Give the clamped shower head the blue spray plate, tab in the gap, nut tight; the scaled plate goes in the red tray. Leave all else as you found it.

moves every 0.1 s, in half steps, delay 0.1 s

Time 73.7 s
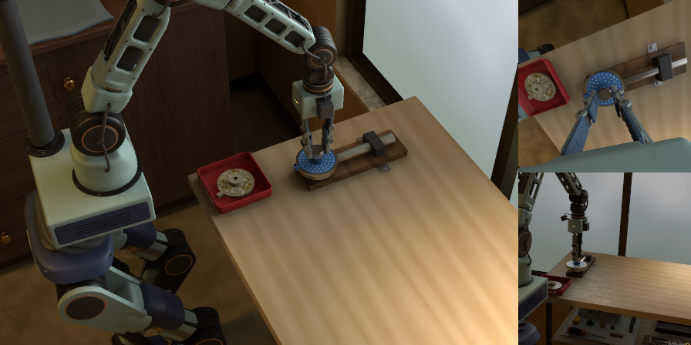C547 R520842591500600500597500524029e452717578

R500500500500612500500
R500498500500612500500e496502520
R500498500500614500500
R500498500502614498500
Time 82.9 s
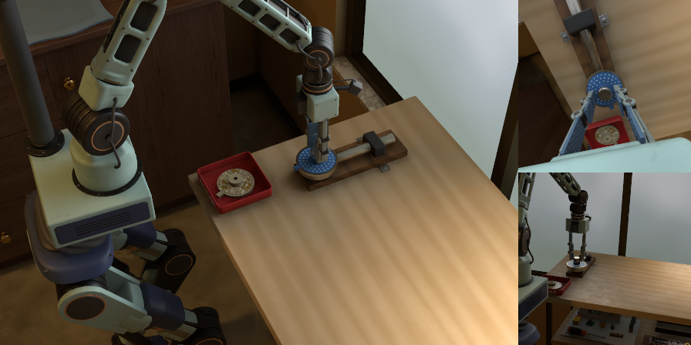C547 R520842592500600500545500411041e449719590

R500500500498382500500
R500500500500382500500
R502500498500380500500
R500500500498382500500
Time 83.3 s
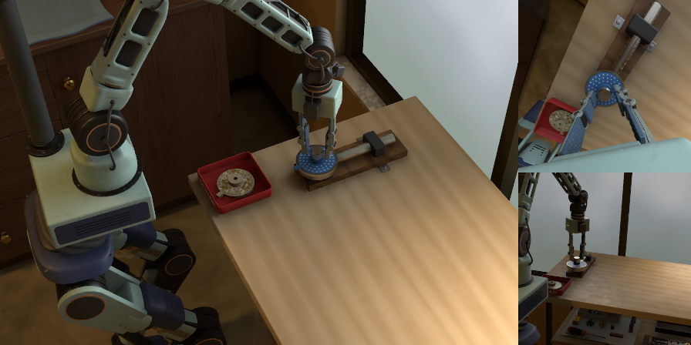C547 R520842591500600500598500478041e451718584

R500500500498382500500
R500500500500380500500
R500500500500380502500
R500500500498380500500
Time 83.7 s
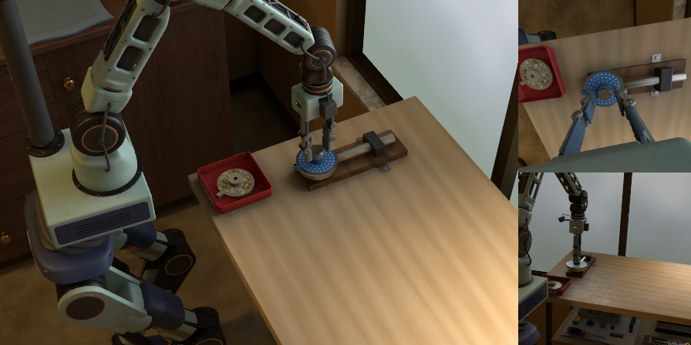C547 R520842591500600500578500562041e452717578

R500502500500382500500
R500502500500382500500
R500502500498382500500
R498500500498380500500
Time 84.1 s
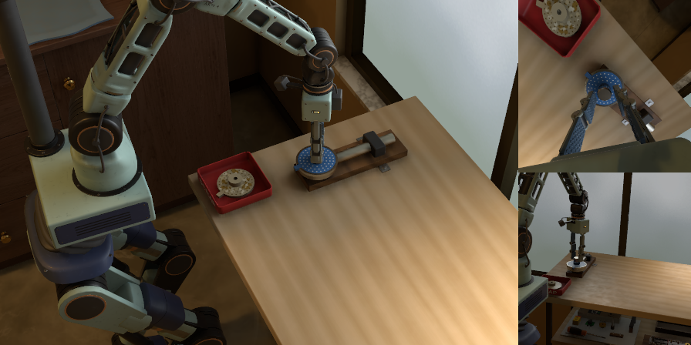C547 R520843591500600500501500600041e453718573

R500500500500382502500
R500500500500382500500
R500500500500380500500
R500500500498380500500
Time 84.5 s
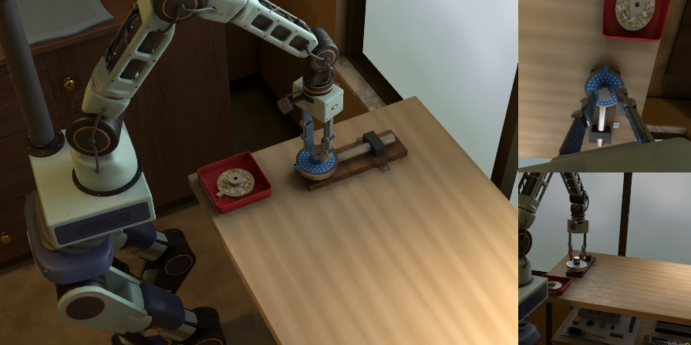C547 R520843591500600500423500564041e455718567

R502500500498380500500e510508465
R500500500500380500500
R500500498500380500500
R500500500500380500500
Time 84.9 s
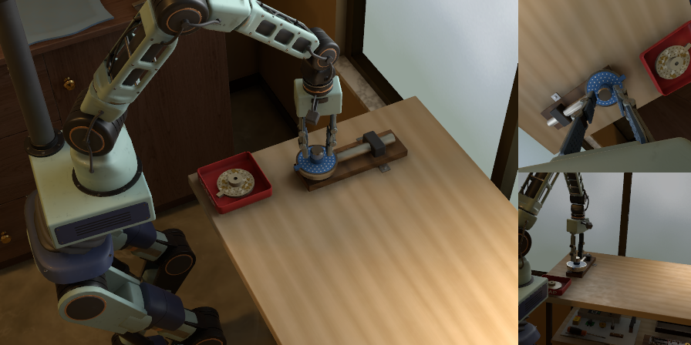C547 R520842591500600500402500480041e457720560

R500500500500382500500
R500500500500380500500
R500500500500386500484
R500500500500418498500
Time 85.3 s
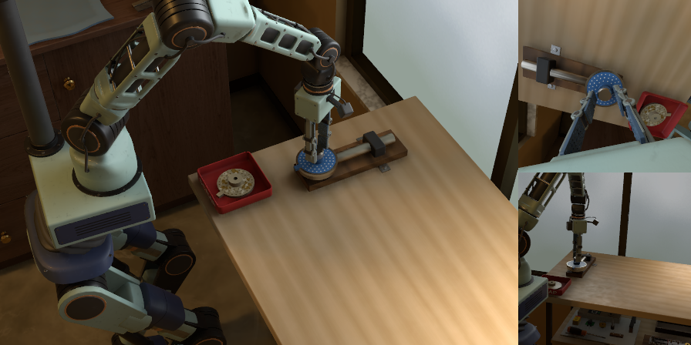C547 R520842591500600500454500411041e459722552

R500500500500452498500
R498500500500480500500
hold
hold
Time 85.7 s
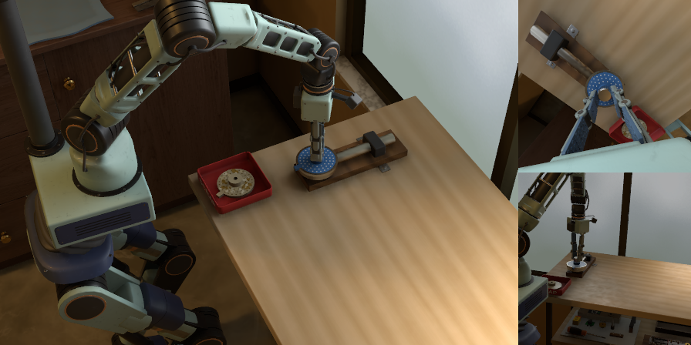C547 R520842591500600500484500401029e460723549

R500500500500500500495
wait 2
R498500500500522500490
R498500500500548500500
R498500500500580502500
R500500502500606502500
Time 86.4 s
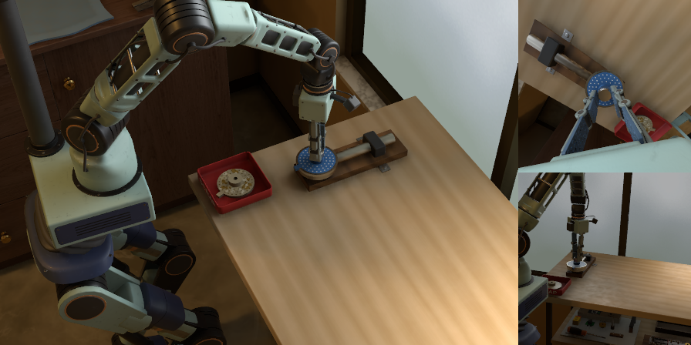C547 R520842591501600500468500405029e459723550

R500500502500618500500
R500500502500618500500
R500502502502620500500
R500502502502620500500
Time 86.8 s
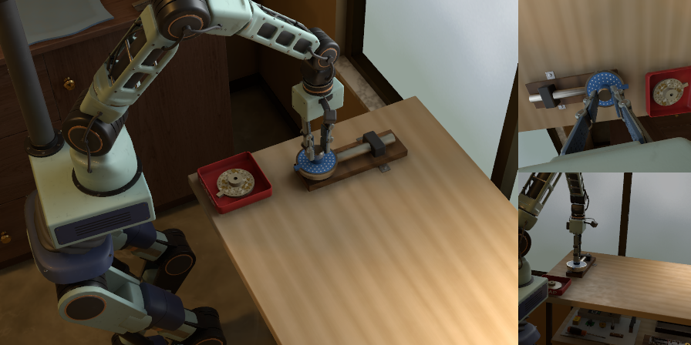C547 R520842591500600500409500459029e457720558

R500502502500620500500
R500502502500618500500
R502502502502618500500e495496524
R502502502502620500500
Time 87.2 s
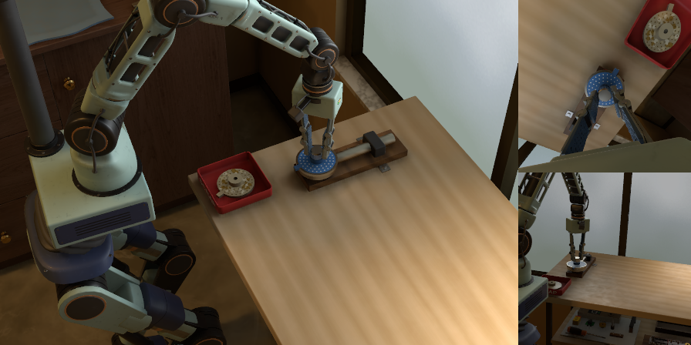C547 R520843591500600500411500545029e455718565

R502502502502620500500
R502502502502618500500
R502502502502618500500
R502500500502618500500
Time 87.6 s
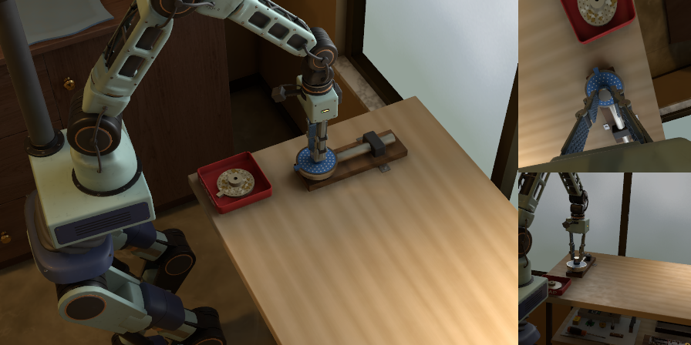C547 R520843591500600500479500598029e454718571

R502500500502620500500
R502500500502618500500
R502500500502620498500
R502500498500618498500
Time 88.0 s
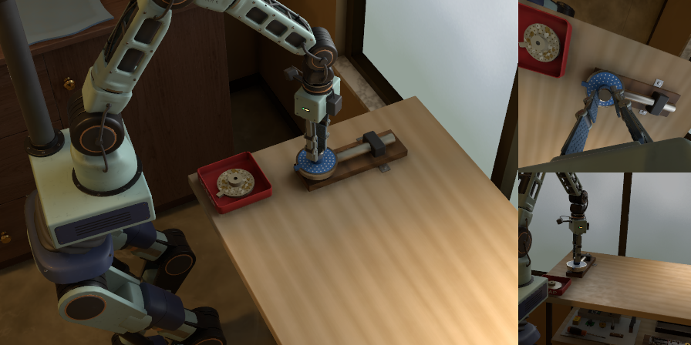C547 R520843592499600500562500578029e453718577

R502500498500620498500e494500519
R500500498500616498500
R500498498500598498500
R500498498500576498500
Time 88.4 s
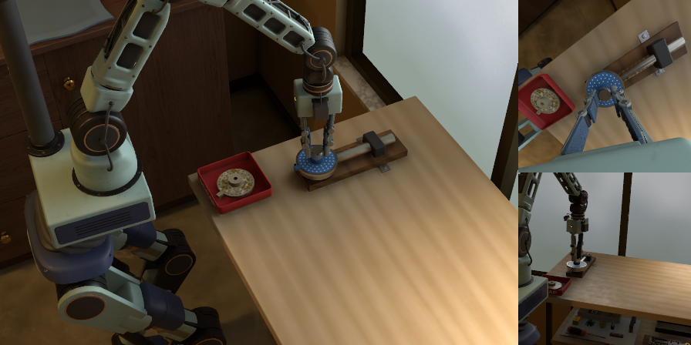C547 R520843592500600500600500502029e451718582

R500498498500554498500
R500498498500540500500
R500498498500532500500
R500498498500530500500
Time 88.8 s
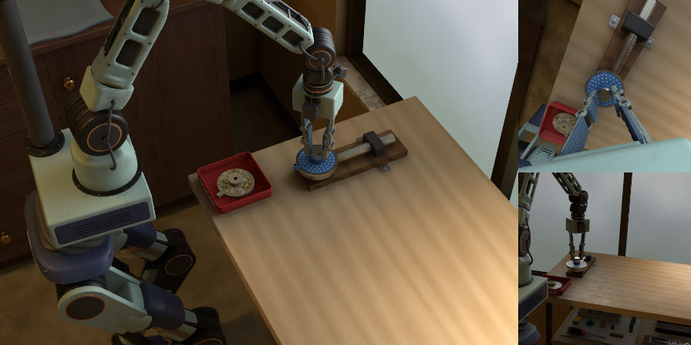C547 R520843592500600500591500458029e451718585

R500498498500532500500
R500498500500532500500
R500498500500532500500
R500498500500532500500
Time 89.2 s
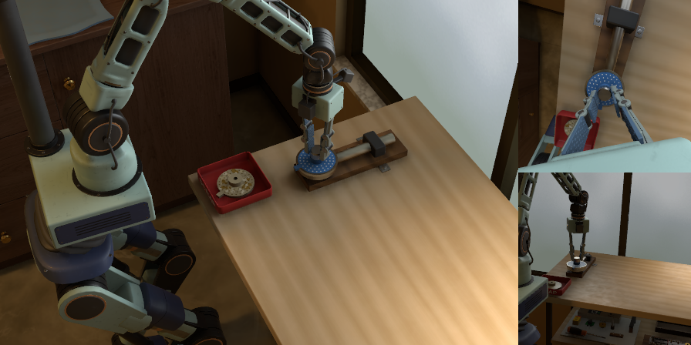C547 R520843592500600500579500439028e450718587

R500498500500524498500
R500498500500516500500
R500498500500514500500
R500498500500514500500
